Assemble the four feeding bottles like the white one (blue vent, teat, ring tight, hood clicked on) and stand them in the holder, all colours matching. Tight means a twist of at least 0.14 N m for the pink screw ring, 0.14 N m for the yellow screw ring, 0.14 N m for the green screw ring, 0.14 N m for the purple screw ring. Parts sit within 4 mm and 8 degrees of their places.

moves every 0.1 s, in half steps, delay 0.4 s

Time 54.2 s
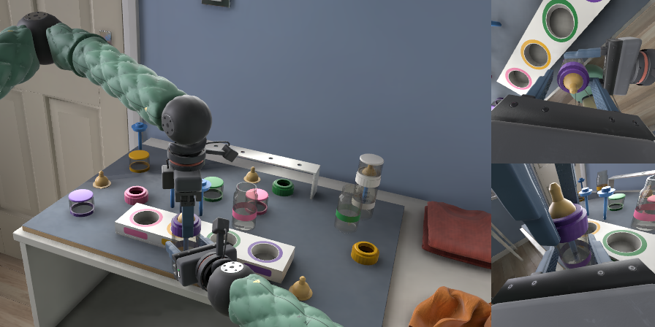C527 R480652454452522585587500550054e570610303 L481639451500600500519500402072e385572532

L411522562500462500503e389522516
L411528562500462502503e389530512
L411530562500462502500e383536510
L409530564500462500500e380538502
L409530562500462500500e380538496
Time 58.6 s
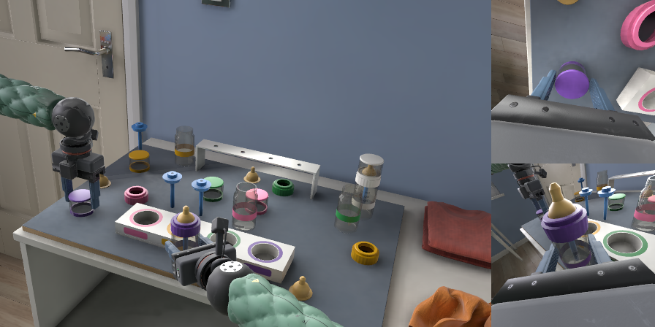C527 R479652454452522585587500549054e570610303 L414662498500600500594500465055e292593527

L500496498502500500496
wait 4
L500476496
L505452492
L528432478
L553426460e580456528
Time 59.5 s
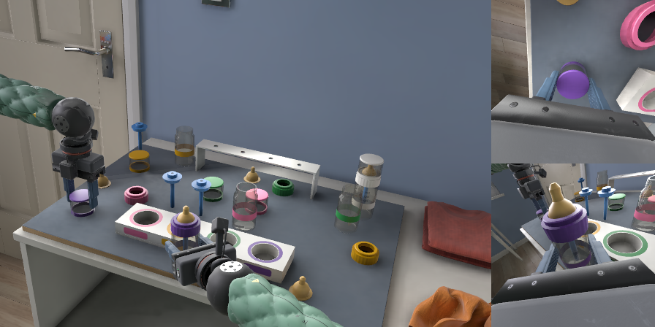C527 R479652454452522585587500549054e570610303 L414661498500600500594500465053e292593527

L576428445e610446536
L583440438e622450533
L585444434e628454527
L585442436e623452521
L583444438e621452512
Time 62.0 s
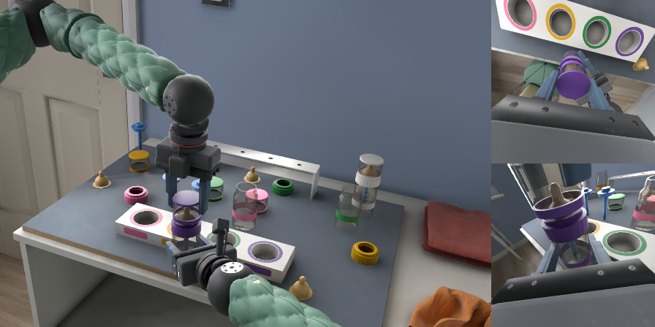C527 R480652454452521585587500549054e570610303 L482630450500600500594500465054e385562529

hold
L496498500
hold
hold
L494498502
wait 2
L496498500
hold
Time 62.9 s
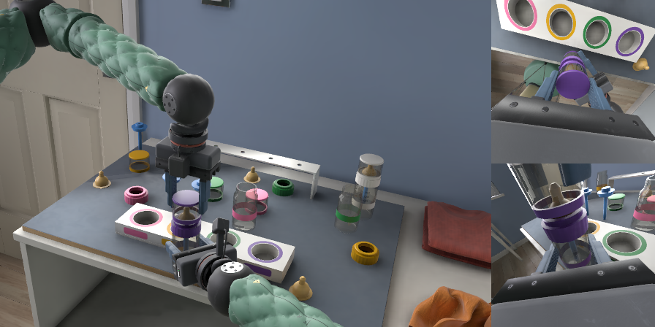C527 R480652454452522585587500549054e570610303 L482630450500600500594500465055e385562529

hold
L498500502
L498504504
L498508502500508500500
L498506500500522500500
L498504500500532500500e504514504
L496502500500536500500
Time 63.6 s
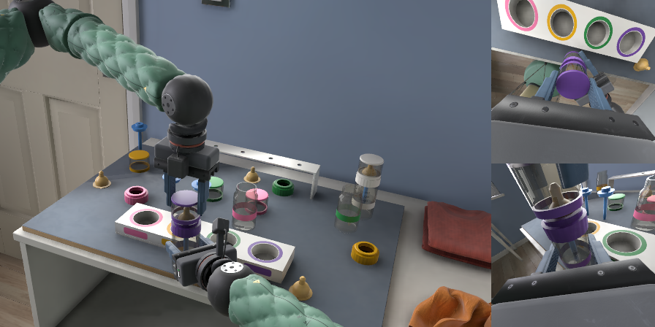C527 R480652454452522585587500549054e570610303 L481630450500600500594500465055e384562529

L496500500500538500500
L496500500500538500500
L498498502500528500500
L498498502500514500500
hold
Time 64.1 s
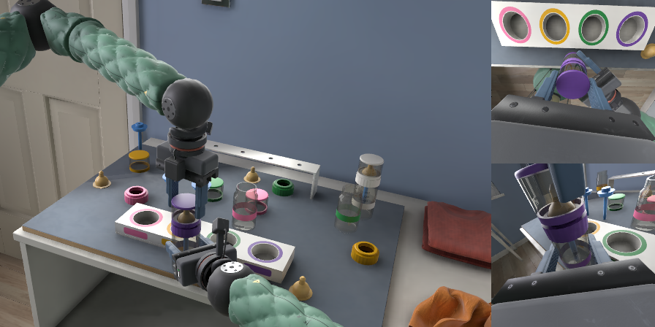C527 R480652454452522585587500549054e570609304 L481632451500600500583500444055e384564530

L496498500
L496498500500500500490
L496502500
L498508500
L498514500e506508500
L496520500
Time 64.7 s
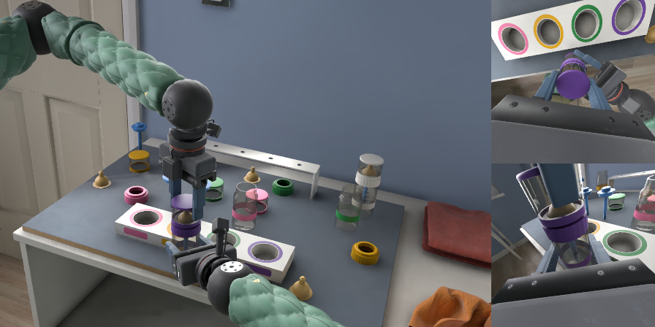C527 R480652454452522585587500549054e570609304 L481632451500600500573500431055e385566531

L496524502
L496526502
hold
hold
R498498500498500500532 L496514502
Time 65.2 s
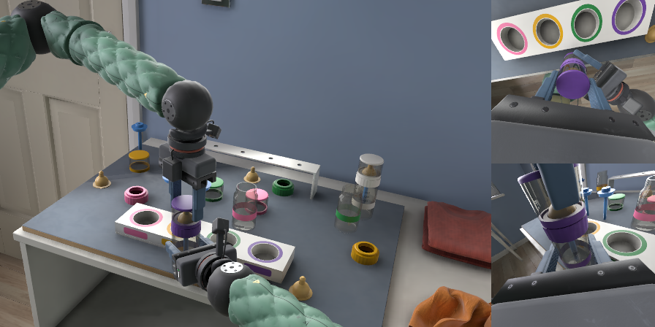C527 R480652454452522585587500549054e570610304 L481633451500600500573500431055e385566530

L496504502
L496498502
L496492500
L496488500
L496486498
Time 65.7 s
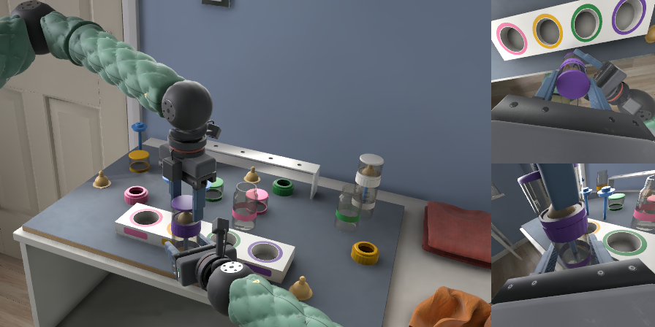C527 R480653454452522585587500549069e570610304 L481633451500600499573499431055e384567531

hold
hold
L498496500
hold
hold
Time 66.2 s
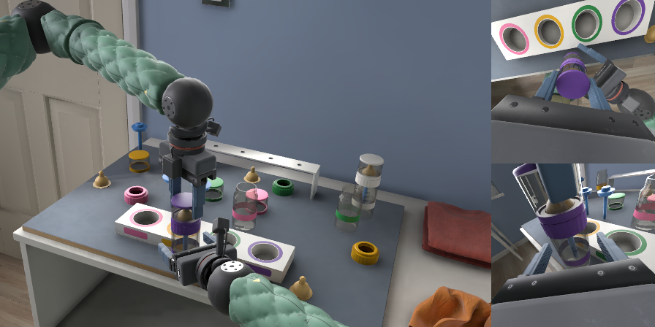C527 R480652454452522585587500549086e570609304 L481631451500600500573500431055e384566530

hold
L496474500
L498448500e496478496
L502414500e497462490
L510396501500496500500e501456486
L534392506500490500500e517456479
L561408510500482500500e540464475
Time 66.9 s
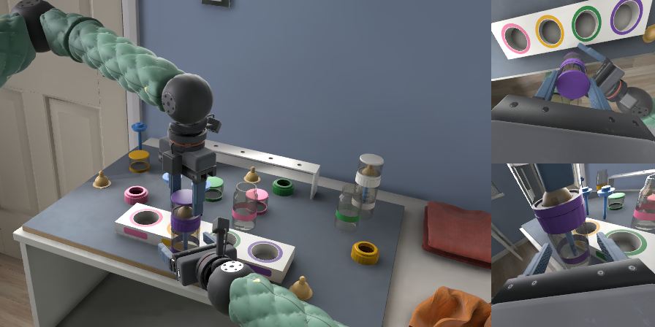C527 R480653454452522585587501549086e570609304 L481628451500600500573500431055e384565530

L587442514500474500500e562476470
L605476517500470498500e576492469
L605520517502470498500e580512473
L597550517502472498500e580526475
R496496500 L583568514500476498500e571536481
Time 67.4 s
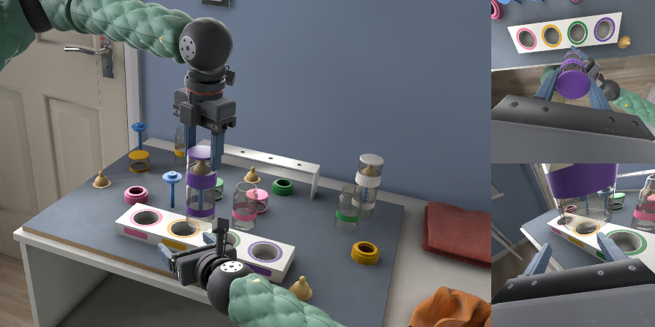C527 R480652454452522585587500549086e570609304 L491604452500600500579500438055e386553525

L569568513500480498500
L547560509500484498500
L526546506500490498500
L510528501
L500514500
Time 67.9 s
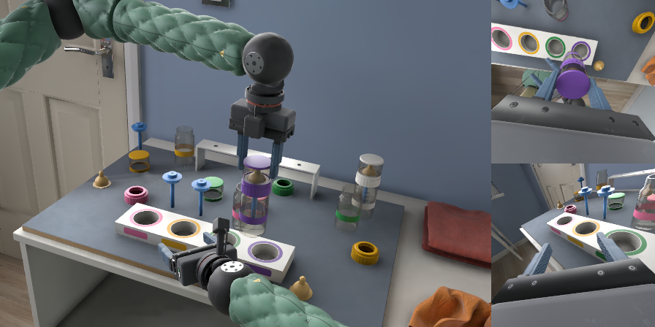C527 R480653454452522585587501549086e570608304 L514611457500600500591500458055e404554519

L498504500
hold
hold
hold
L496510500
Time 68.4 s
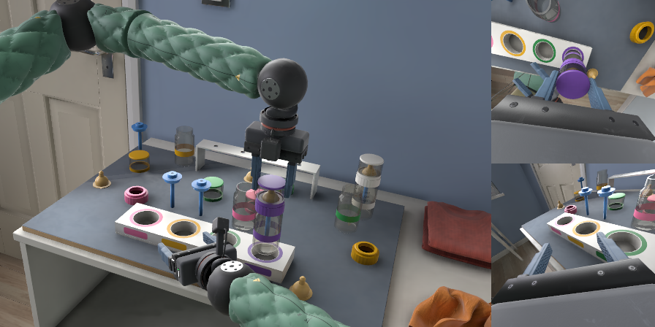C527 R480652454452522585587500549086e570608304 L522622458500600500594500465055e411559518

L496522500
L496522500
L498512500
hold
hold
hold
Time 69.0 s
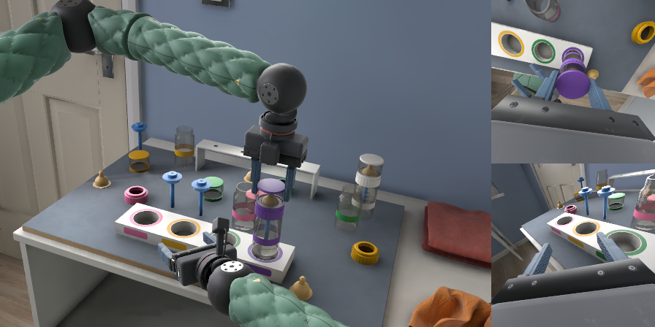C527 R480652454452522585587500549086e570608304 L522624458500600500594500465054e411561518

hold
hold
L498496500
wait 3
L496508500
L496520500
L498520500
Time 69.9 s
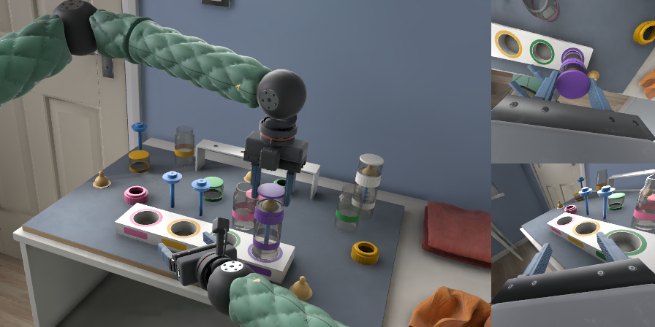C527 R480652454452522585587500549086e570608304 L522627458500600500594500465054e411562518

L498510500500500500517
L498502500
hold
hold
hold
hold
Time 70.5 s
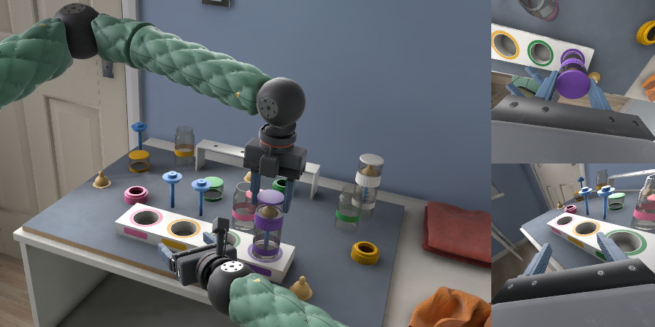C527 R480652454452522585587501549086e570608304 L522631458500600500594500465054e412564519

L496478500e506492494
L498454500
L506424504
L515414513500500500494
L542432535
L567466553e544504475
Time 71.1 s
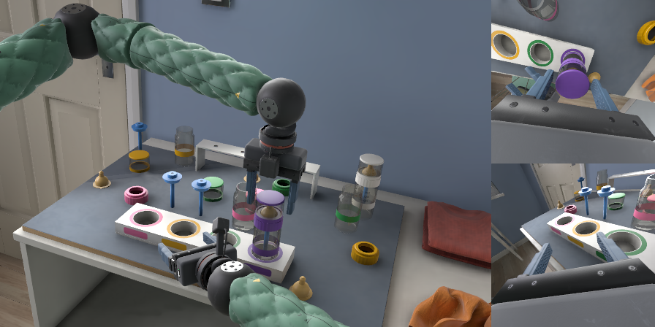C527 R480653454452522585587501549086e570608304 L522630458500600500594500465071e412563519

L582496562e556518472
L586508566
L584516566
L582516566
L582518564
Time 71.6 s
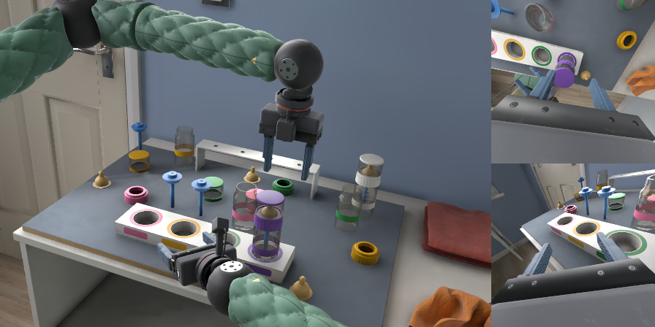C527 R479652453452522585587500549086e570608304 L529615463500600500594500465065e415557515

L584520566
L586524566502500498500
L580528562
L563544548e572548447
L540560533e553550462
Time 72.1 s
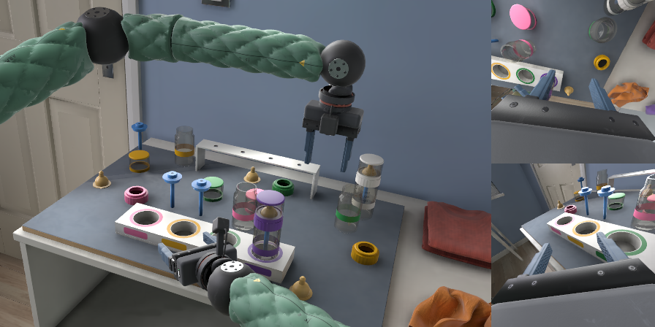C527 R480652454452522585587500549086e570608304 L553618482499600499594500465065e429564508

L519558519
L504544506
L498524502
L496512498
hold
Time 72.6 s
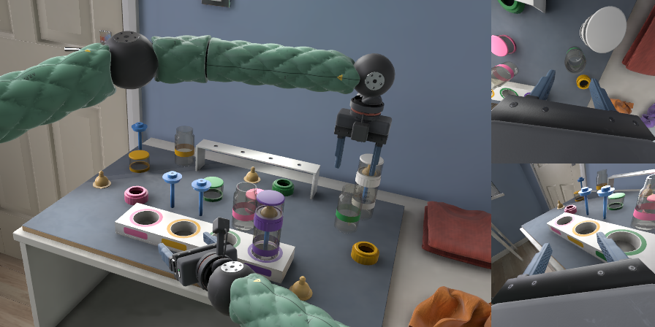C527 R480652454452522585587501549086e570608304 L571628496500600499594500465065e443573498

hold
hold
L496512500
L496528498
L496534500
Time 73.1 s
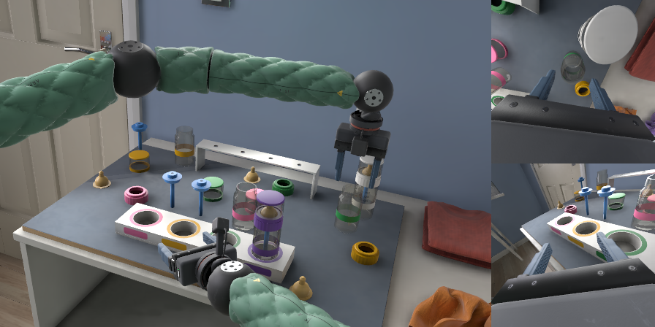C527 R480652454452522585587500549086e570608304 L572635496500600500594500465065e444577498

L498528500
L496516500
L496508498
hold
hold
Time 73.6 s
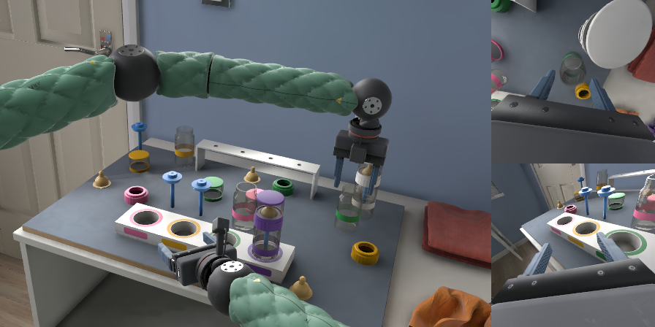C527 R480652454452522585587501549086e570608304 L572640496500600500594500465065e444579499

L498496500500500500476
hold
hold
hold
hold
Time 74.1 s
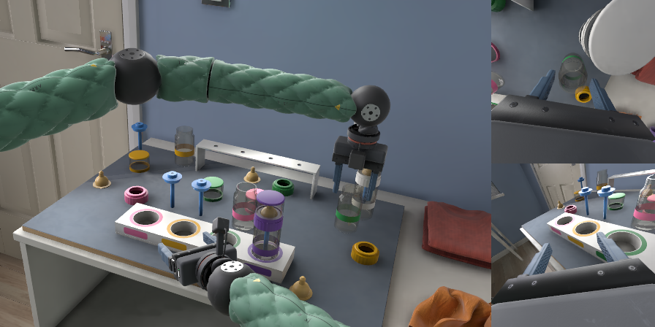C527 R480652454452522585587500549086e570608304 L572643496500600500594500465065e444581499

L496496500500500500495
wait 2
L496476500
L492454497
L473428488
L452416477
L434410469
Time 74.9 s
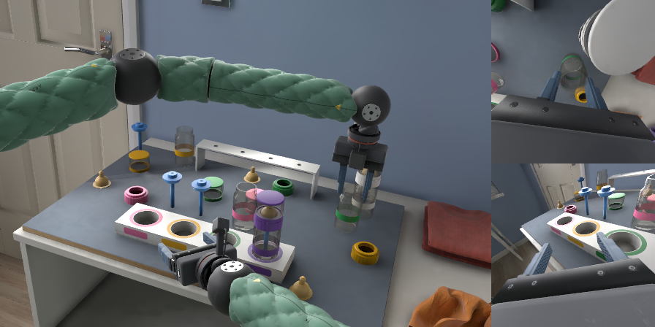C527 R480652454452522585587501549086e570608304 L572643496500600500594500465046e445581499

L424420467e456456527
L418424464e450456529
L418424462e448460526
L419424460e452464523
L419424460e450466521
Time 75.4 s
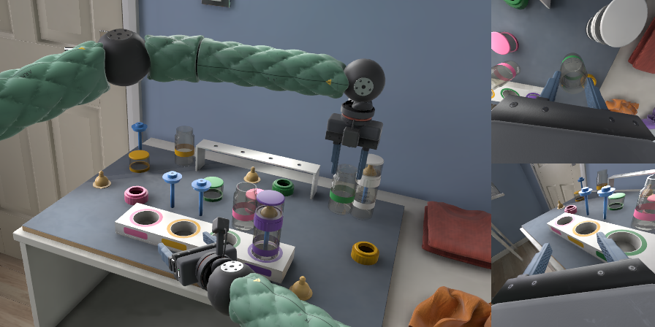C527 R479652454452522585587500549086e570608304 L564627492500600501594500465046e437571504

L419422460e453464517
L416428462e455466515
L415436460
L409446456
L405464455
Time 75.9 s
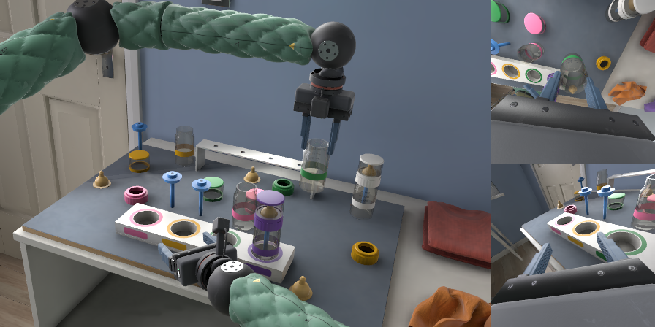C527 R480652454452522585587500549086e570608304 L544608482500600501594500465046e420557512

L399482453e444490522
L397504451e444496524
L401520453e448506524
L405540455e454518527
L409556458e460526525
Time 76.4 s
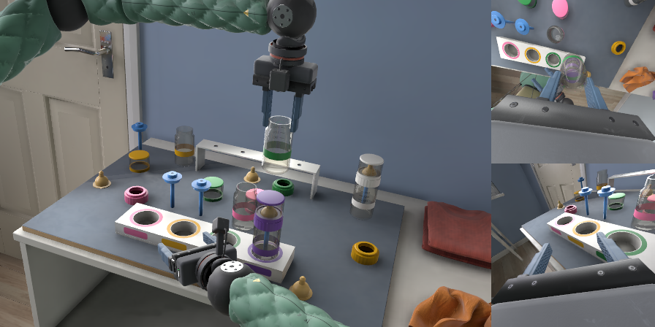C527 R480652454452522585587500549086e570608304 L524594472500600501594500465046e404548517

L417566460e468530524
L418572462e470534524
L430580467e478538523
L444588474e488544521
L465598484e505552518
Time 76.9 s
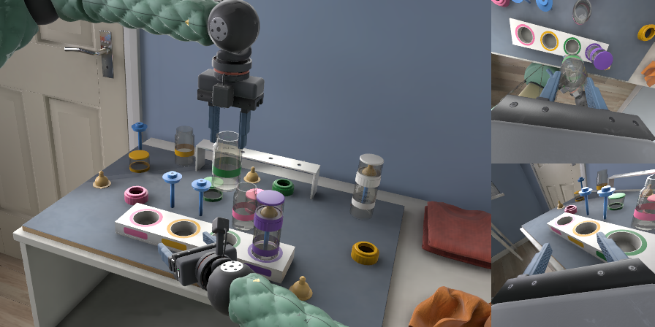C527 R480652454452522585587500549086e570608304 L500599460500600501594500465046e388548523

L482602493e513558517
L494590498e519554511
L496572500e513540509
L496554500
L496536500
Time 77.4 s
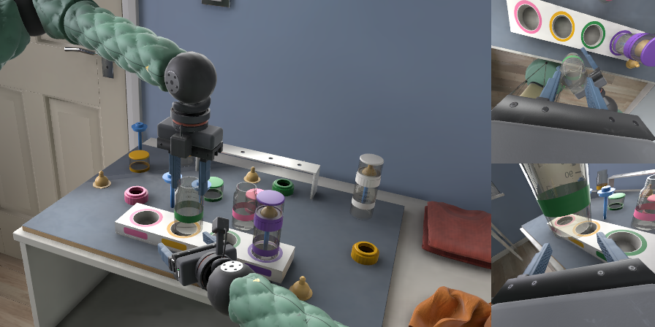C527 R480652454452522585587500549086e570608304 L482623452500600500594500465046e383557528

L498522500
L498510500
L498502500
hold
hold
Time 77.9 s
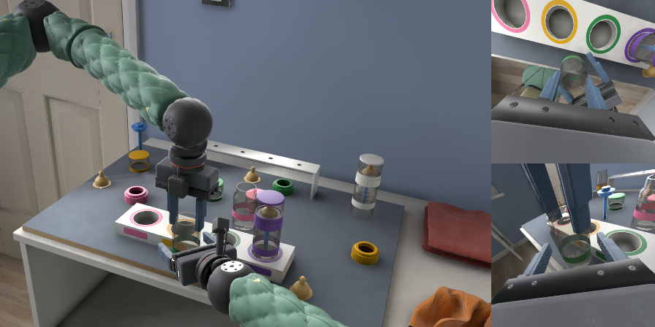C527 R480652454452522585587500549086e570608304 L481642451500600500594500465046e386565530

R498498500500500500464 L498498500500500500520
hold
hold
hold
hold
hold
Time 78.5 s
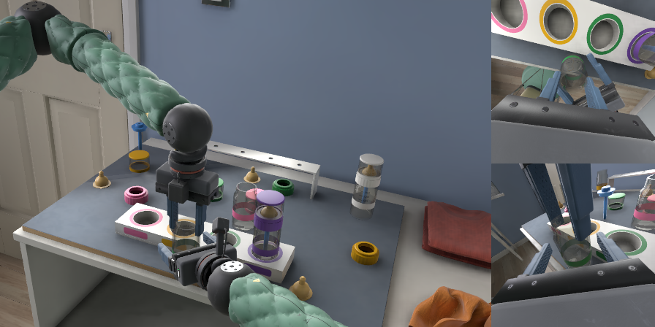C527 R480652454452522585587501549085e570609304 L481643451500600500594500465046e386567530

R496496500500500498495
hold
hold
R498498500
hold
hold
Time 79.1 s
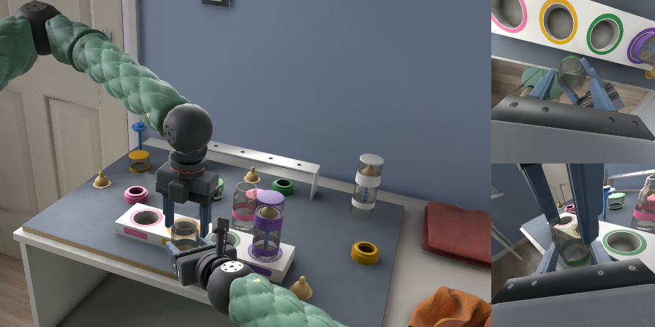C527 R480652454452522585587500549055e570608304 L482643451500600500594500465066e386567530

hold
L498478504
L499460516
L501458550
L502468588500500500476
L504480611e445510516
L506486615
L506488611
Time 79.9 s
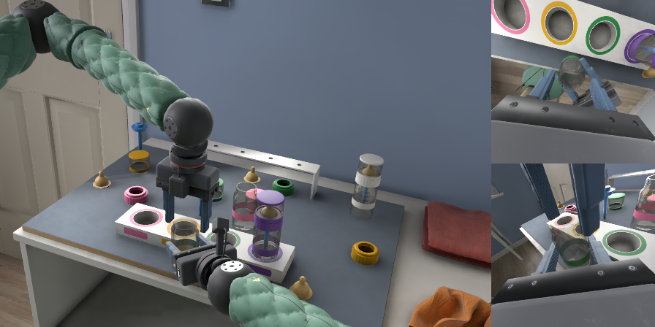C527 R480652454452522585587500549054e570608304 L482640453500600500594500465066e385565530

L504488611
L505492605
L503496594e477514506
L503504568
L501510542
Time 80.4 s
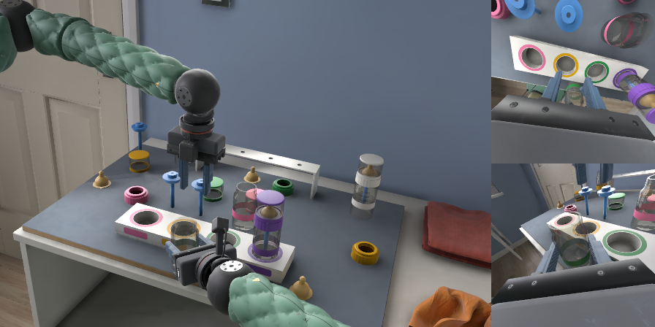C527 R480652454452523585587500549054e570608304 L483635476500600500594500465042e370567534

L499512518
L498508504
hold
hold
L498498500
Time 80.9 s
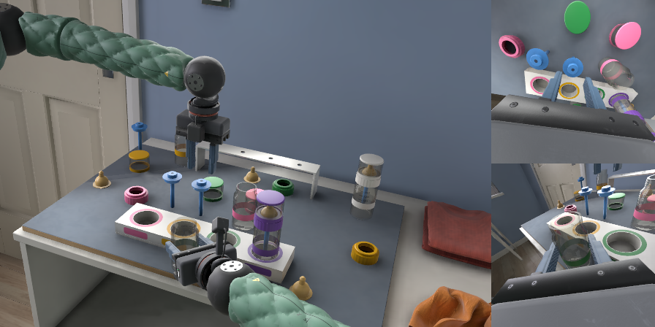C527 R480652454452522585587500549054e570608304 L484635500500600500594500465042e363570535

hold
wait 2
L498512498
L498526500
L498532500
L498528500
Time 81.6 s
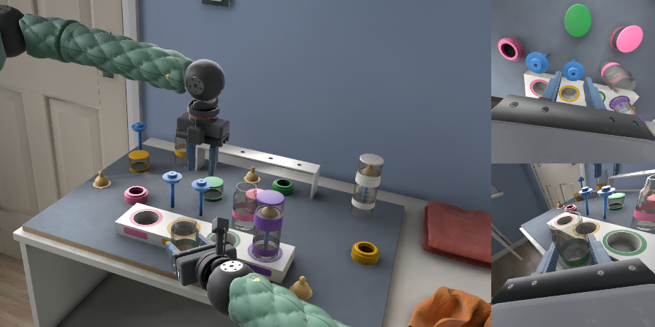C527 R480652454452522585587500549054e570608304 L484637501500600500594500465042e363571536

L498518498
L498508498
hold
hold
L498496500500500498477
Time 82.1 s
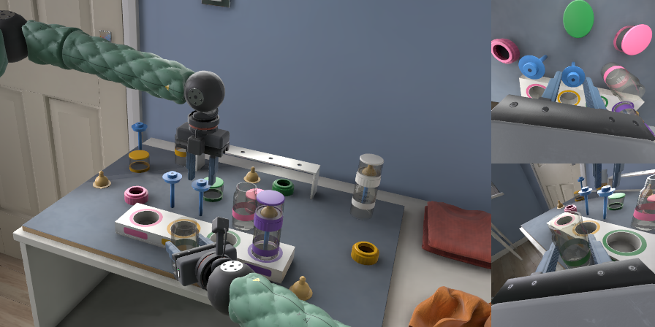C527 R480652454452522585587500549054e570608304 L484643501499600500594500465042e364574536

hold
L496498500500500500500
hold
L498498500
hold
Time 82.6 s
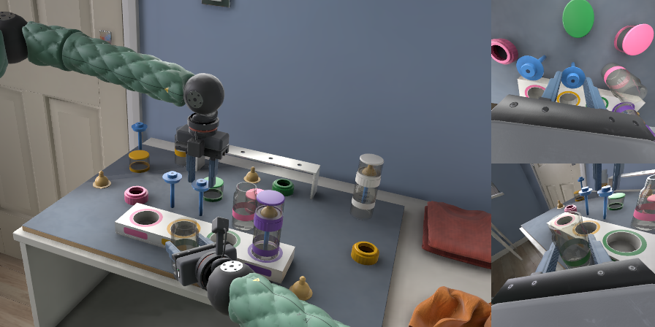C527 R480652454452522585587500549054e570608304 L484644501500600500594500465042e364575536

L498498500500500500496
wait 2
L498478500e506492498
L498456496e504480496
L498426478e509470493
L495414456e511464491
L493416433e521462487
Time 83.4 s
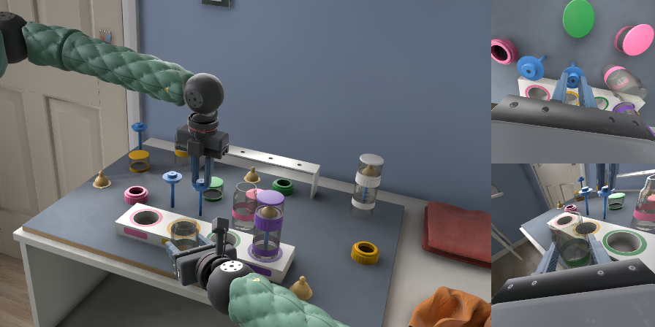C527 R480652454452522585587500549054e570608304 L484644501500600500594500465021e364575536

L492426417e529464486
L490432409e533464484
L490436409e533464484
L490436407e535462482
L491438403e542462479
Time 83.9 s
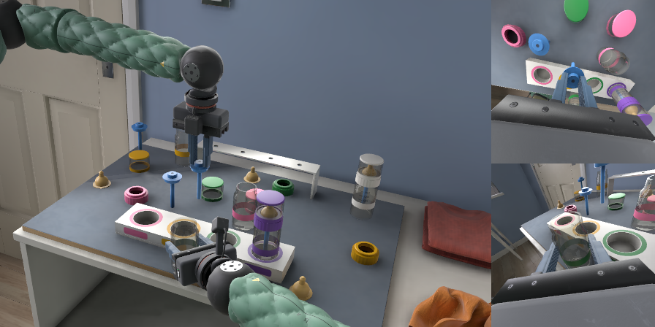C527 R480652454452522585587500549054e570608304 L484626490500600500594500465021e364565534

L491448401e544466479
L489470403e546474479
L490516419e543496489
L494562445e540524501
L496588476e534544508
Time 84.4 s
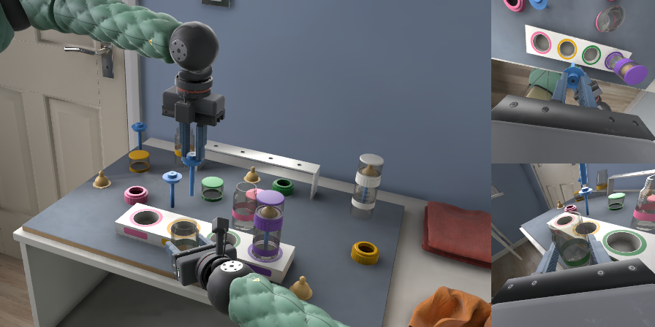C527 R480652454452522585587500549054e570608304 L482611469500600501594500465021e372554529

L497588492e523550514
L496570500e515542511
L496546500e512530507
L496526498e510520505
L498512498
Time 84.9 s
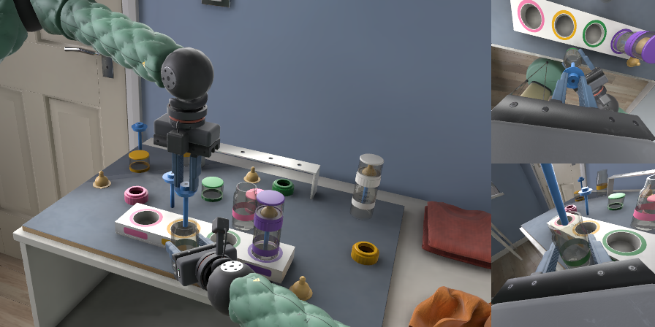C527 R480652454452522585587500549054e570608304 L481621451500600500594500465021e381553527

L498502500
hold
hold
hold
L498512500
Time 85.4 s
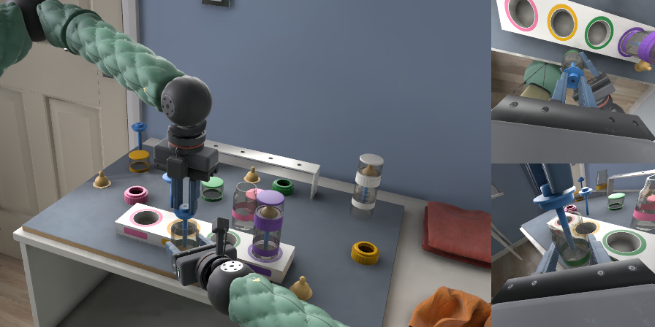C527 R480652453452522585587500549054e570608304 L481631451500600500594500465021e384559528

L498526500
L498532500
L498526500
L496518500
L496512500500500500520
R496496500500500500500
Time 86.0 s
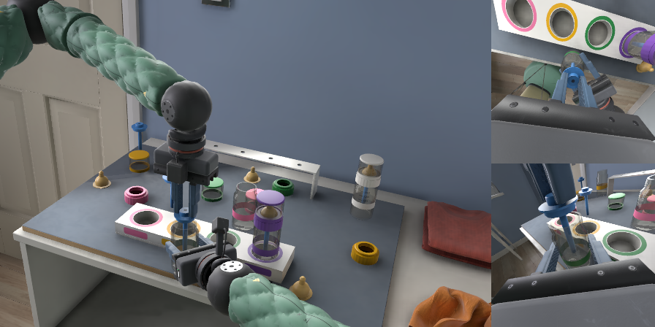C527 R480652454452522585587500549054e570608304 L481634451500600500594500465021e384560529

hold
hold
hold
hold
hold
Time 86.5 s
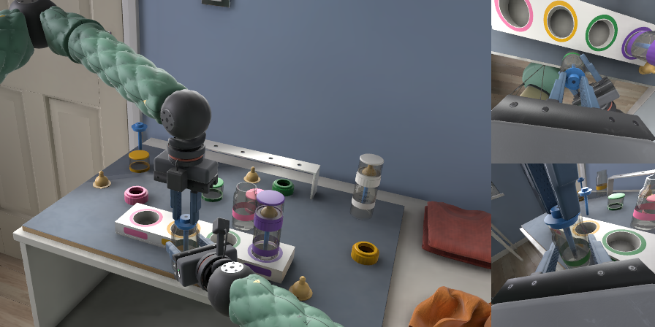C527 R480653453452522585587500549055e570609303 L481637451501600500594499465026e384563530

hold
hold
hold
L494506500
L492504501
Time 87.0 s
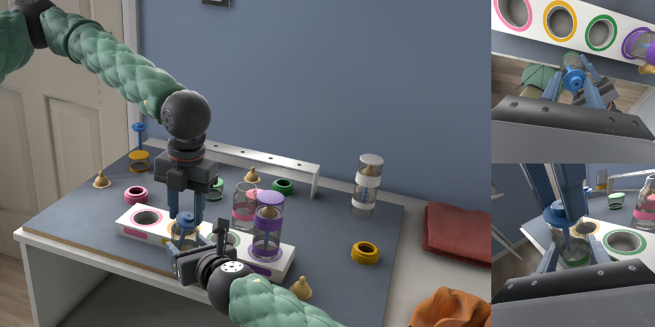C527 R480653453452522585587500549054e570608304 L481637451501600500594499465041e384563530

L492504501
L490504503
L490504503
L488504505
R498496500 L488504505
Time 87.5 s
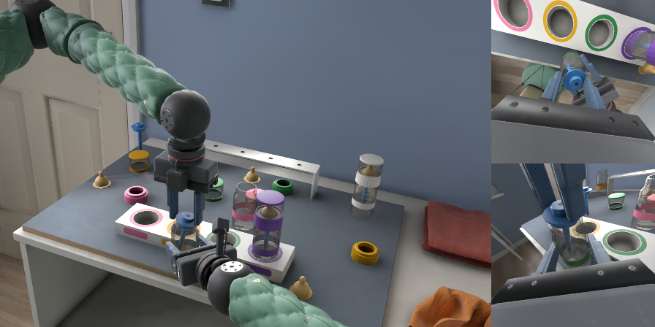C527 R480653453452522585587500549054e570609304 L481637451501600500594499465041e384563530

L488504503
hold
L496496500
hold
hold
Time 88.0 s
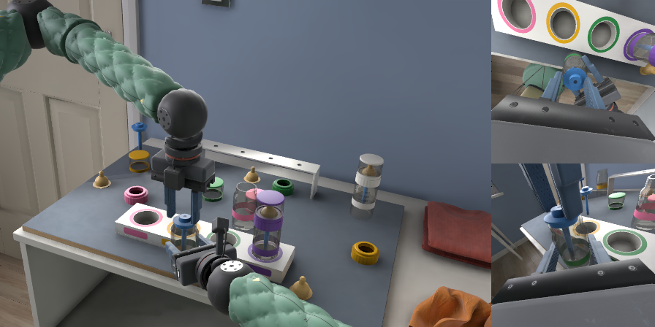C527 R479652454452522585587500549054e570608304 L479637452501600500594499465041e382563530

L500496498e506500498
L504496496e510498497
L506492496
L504488496
L502484498
